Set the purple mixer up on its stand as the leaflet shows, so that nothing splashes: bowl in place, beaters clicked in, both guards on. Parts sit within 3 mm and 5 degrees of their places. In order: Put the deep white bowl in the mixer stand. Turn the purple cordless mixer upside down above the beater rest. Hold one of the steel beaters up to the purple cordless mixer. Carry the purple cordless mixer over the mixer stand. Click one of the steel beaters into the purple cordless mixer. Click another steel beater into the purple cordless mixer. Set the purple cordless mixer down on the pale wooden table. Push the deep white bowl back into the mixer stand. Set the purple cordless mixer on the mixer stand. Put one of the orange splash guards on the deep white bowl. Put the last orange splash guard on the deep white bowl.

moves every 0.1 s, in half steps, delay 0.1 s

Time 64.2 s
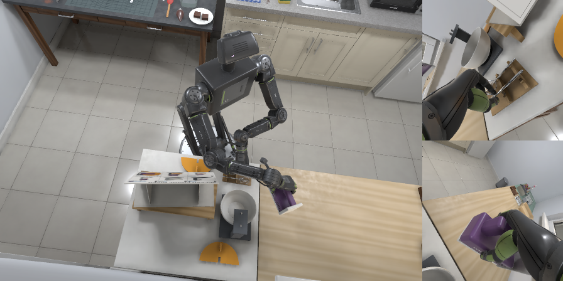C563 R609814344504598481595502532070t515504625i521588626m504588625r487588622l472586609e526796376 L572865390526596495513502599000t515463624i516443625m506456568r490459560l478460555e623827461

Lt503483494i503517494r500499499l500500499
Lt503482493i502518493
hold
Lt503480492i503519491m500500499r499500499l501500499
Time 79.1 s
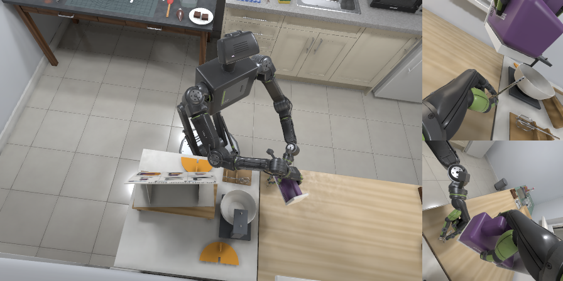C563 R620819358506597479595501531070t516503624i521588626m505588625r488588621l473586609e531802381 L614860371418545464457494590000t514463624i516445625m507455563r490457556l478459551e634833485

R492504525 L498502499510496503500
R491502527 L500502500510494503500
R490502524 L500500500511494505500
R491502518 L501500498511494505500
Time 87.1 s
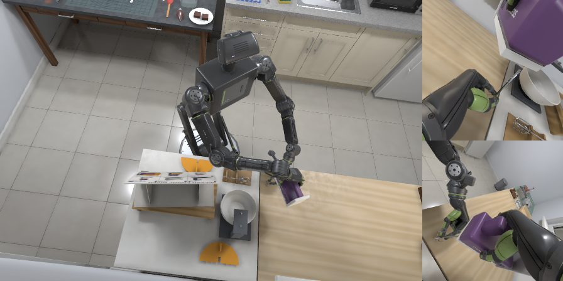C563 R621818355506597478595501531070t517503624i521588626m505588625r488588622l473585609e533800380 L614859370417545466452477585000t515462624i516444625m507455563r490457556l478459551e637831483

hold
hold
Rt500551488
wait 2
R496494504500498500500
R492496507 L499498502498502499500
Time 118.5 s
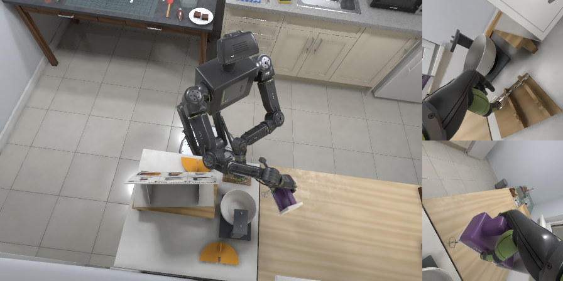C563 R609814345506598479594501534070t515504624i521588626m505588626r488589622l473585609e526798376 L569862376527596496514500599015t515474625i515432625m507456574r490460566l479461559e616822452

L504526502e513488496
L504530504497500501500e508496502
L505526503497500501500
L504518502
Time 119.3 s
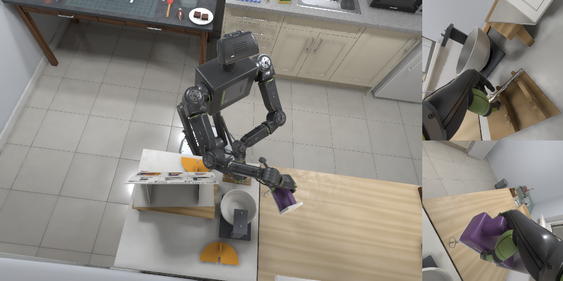C563 R609814345506598479594501534070t515504624i521588626m505588626r488589622l473585609e526798376 L570870376526596494513503599015t515474625i515432625m507456574r490460566l479461559e618821453

hold
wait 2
Lt500494500i500504500
hold
Lt500494500i500504500
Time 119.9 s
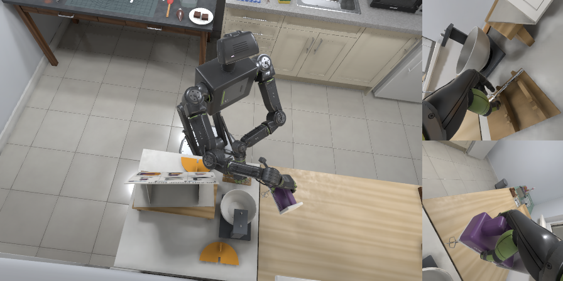C563 R609814345506598479594501534070t515504624i521588626m505588626r488589622l473585609e526798376 L570870376526596494513502599009t515470625i515435625m507456574r490460566l479461559e618821453

Lt500495500i500505500
Lt500495500
Lt500495500i501505500
Lt500494499i501505500
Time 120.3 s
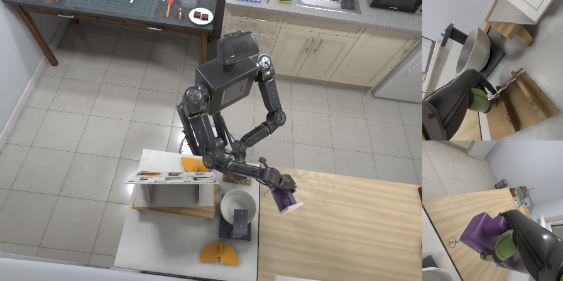C563 R609814345506598479594501534070t515504624i521588626m505588626r488589622l473585609e526798376 L570870376526596494513502599002t515465625i515439625m507456574r490460566l479461559e618821453

Lt500499499i501505500
Lt501492497i501507497m500500499r500499499l500500499
Lm500500497r500499498l500500498
Lt501490498i501507498
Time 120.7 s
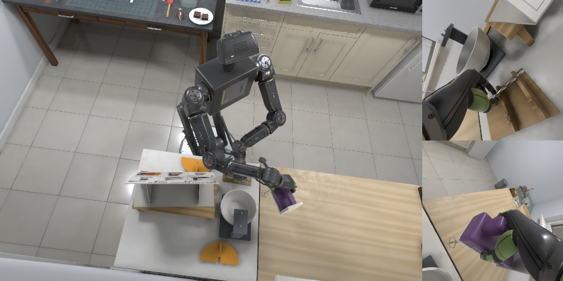C563 R609814345506598479594501534070t515504624i521588626m505588626r488589622l473585609e526798376 L570870376526596494513503599000t515463624i516442625m507456573r490460565l479461559e618821453

Lm500500497r500500498
Lr500500498l501499499
hold
hold
L501488503
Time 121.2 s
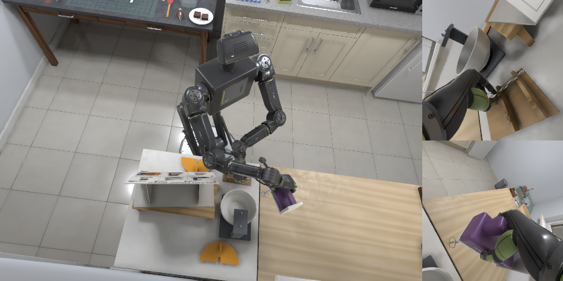C563 R609814345506598479594501534070t515504624i521588626m505588626r488589622l473585609e526798376 L570870376526596494513503599000t515462625i516441626m507456571r490459563l479460557e618821453

L501478503
L502472501i501509497l500500499
L501474503t501491497m500500499r500500499
L501482503t502488496i502512496
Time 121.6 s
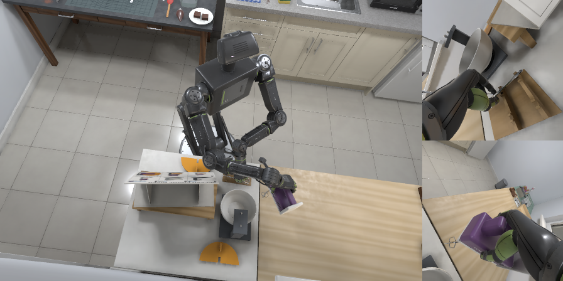C563 R609814345506598479594501534070t515504624i521588626m505588626r488589622l473585609e526798376 L570866376526596494513503599000t515462625i516441626m507456571r490459563l479460556e619820452

hold
Lt501486495i502514495m500500498r500499498l500500499
hold
Lt502484494i503516494l500500499
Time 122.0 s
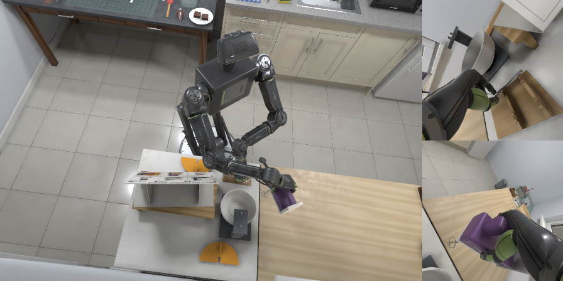C563 R609814345506598479594501534070t515504624i521588626m505588626r488589622l473585609e526798376 L570865376526596494513502599000t515461625i516442626m507456569r490459561l479460555e619820452

hold
Lt503482494i503518493m500500499r500500499l500499499
Lt503482493i502519492m500500498
Lt503481492i502520491r500499498l501499499
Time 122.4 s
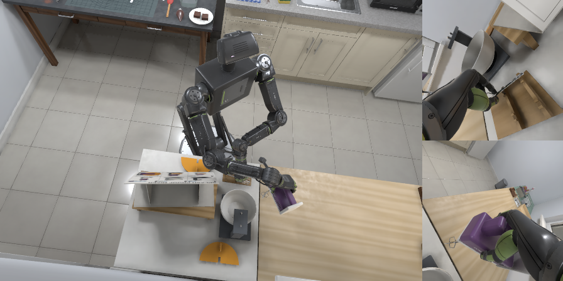C563 R609814345506598479594501534070t515504624i521588626m505588626r488589622l473585609e526798376 L570865376526596494513503599000t515461624i517442626m507456568r490459560l478459554e619820452

R507492508 L505494503499498506500t503479492i504521491l501500499
R517492515 L514488503498496513500
R531492527 L527482504497496523500t503477490i504522490m500500499l500500499
R543494535 L538476504497494532500t504476490i505523490m500500498r500500499
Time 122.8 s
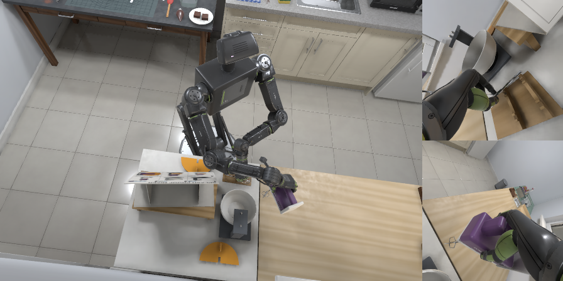C563 R611814346506598479594501534070t515504624i521588626m505588626r488589622l473585609e528798377 L572864376520598494511504599000t515461625i516443625m507456566r490458558l479459553e623820455

R550494539 L553474502496492538500t504475489i504524489l500500499
R547492535 L562472502495490540500t505475489i504525488r499499499
R535492529 L570474504495490542500t505474488i505526487m500499499r499499499l500499499e560496555
R521494520 L574476504495492542500t505473487i505527486r500499499
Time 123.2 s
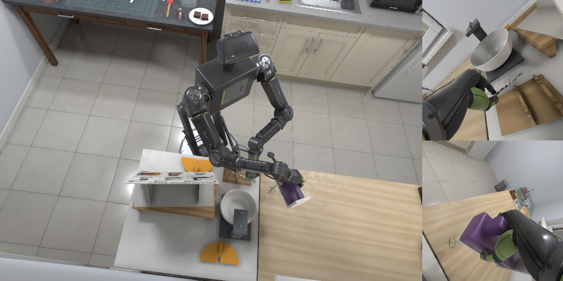C563 R622814353506598479594501534070t515504624i521588626m505588626r488589622l473585609e535796380 L583859376493599491502509600000t514460624i516443625m507456565r490457557l478459552e635821465

R508494511 L577478503496492543500
L575484502495490545500
L571488502495490545500t505480492i503520492m500500499r500500499l500500499
L565492504495490545500t504488496i501512496m500500498
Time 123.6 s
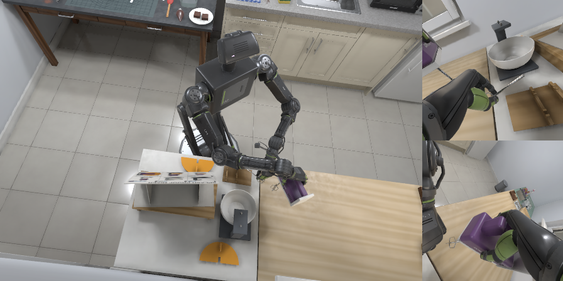C563 R624814355506597479594501534070t515504624i521588626m505588626r488589622l473585609e536796381 L598855376462591485491512599000t514460624i517443625m507455564r490457557l478458552e644820477

L561494504495490542500
L556498504495490542500i502513495
L550500503495490545500
L546502503495490545500
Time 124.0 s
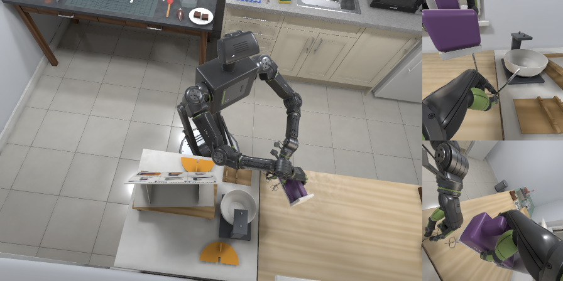C563 R624814355506597479594501534070t515504624i521588626m505588626r488589622l473585609e536796381 L611853376437575478480512597000t516461625i516443626m507455562r490457556l478458551e646822485

L539502502495490547500
L535504502495490547500
L532506503495490547500
L530506502493490546500
